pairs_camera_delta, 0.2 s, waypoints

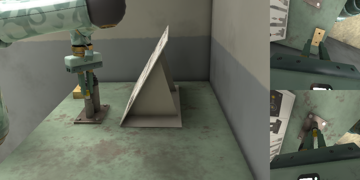R -160 1 947, 5 95 32, -81 23 -54, 14. L -201 -180 1130, 4 95 31, -100 5 -3, 25. Base. Camera 400, -5 -95 -31

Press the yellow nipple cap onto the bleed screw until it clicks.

R: position x=+0 y=+3 z=+1 rotation rx=-0.3 ry=-0.2 rz=+0.6 grip=-8 | L: position x=+2 y=+0 z=+1 rotation rx=-0.1 ry=+0.0 rz=+0.1 | base forward=+0 left=+0 turn_left=+0.0
